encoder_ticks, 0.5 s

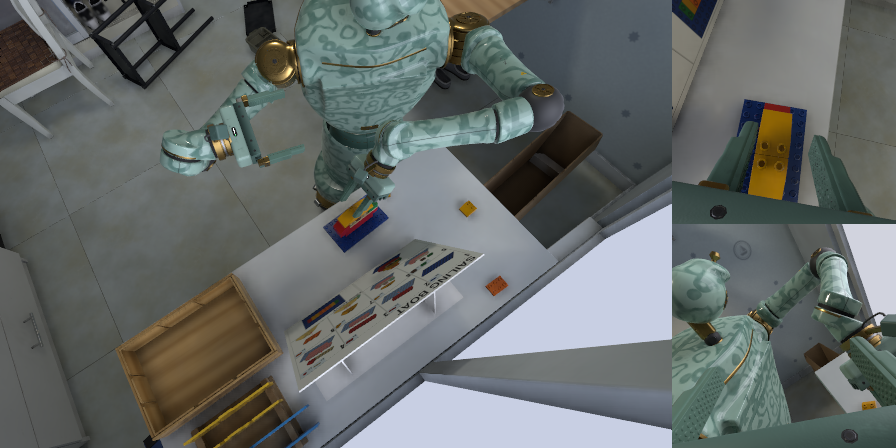R joints 75 52 -8 109 -62 101 -48, 428 -209 355, -26 96 -11, 94 22 -27, 110. L joints 127 15 -97 111 -119 62 27, 519 -102 121, 30 -53 -79, -87 -49 -1, 46. Torso joints 113. Base. Camera 898 -127 942, -38 -2 -93, 11 99 -7
2907,2639,1959,3290,1348,3192,1501,110,3496,2223,948,3315,699,2748,2352,46,113,0,0,2048

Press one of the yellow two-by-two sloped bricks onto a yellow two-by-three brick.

2906,2640,1959,3290,1348,3192,1501,110,3449,2419,949,3415,926,2715,1891,46,113,0,0,2048
